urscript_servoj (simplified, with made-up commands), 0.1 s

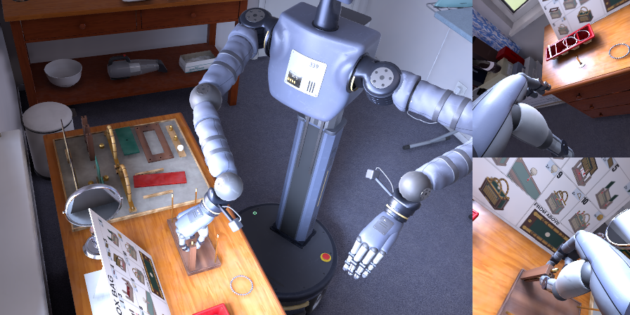R joints 73 -6 -89 48 42 -83 90, 656 27 116, -8 -1 -100, 85 -52 -6, 5, tips 16 32 124, 15 61 125, 7 45 63, -10 42 56, -22 41 51. L joints 46 94 -57 117 76 -44 20, 461 419 223, 0 0 -100, -99 17 0, 96, tips 15 12 123, 21 -106 124, 4 -106 125, -13 -107 122, -28 -104 102. Torso joints 762. Base. Camera 1311 552 1202, -63 -40 -67, -60 79 9
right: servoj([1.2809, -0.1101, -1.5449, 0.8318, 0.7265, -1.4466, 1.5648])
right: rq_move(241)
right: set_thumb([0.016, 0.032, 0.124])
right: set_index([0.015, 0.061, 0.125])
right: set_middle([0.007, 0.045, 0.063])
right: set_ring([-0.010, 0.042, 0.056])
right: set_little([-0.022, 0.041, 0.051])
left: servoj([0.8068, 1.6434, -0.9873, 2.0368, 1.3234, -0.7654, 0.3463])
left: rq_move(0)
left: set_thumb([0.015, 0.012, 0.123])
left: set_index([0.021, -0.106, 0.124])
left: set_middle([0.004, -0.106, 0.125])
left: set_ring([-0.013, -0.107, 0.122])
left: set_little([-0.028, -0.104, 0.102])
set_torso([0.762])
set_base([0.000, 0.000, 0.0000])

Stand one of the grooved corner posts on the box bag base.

right: servoj([1.2698, -0.0736, -1.5544, 0.9073, 0.6877, -1.4331, 1.6298])
right: rq_move(255)
right: set_thumb([0.016, 0.040, 0.122])
right: set_index([0.017, 0.053, 0.123])
right: set_ring([-0.011, 0.042, 0.057])
right: set_little([-0.021, 0.041, 0.052])
left: servoj([0.8072, 1.6431, -0.9867, 2.0380, 1.3223, -0.7666, 0.3478])
set_base([0.000, 0.000, 0.0001])
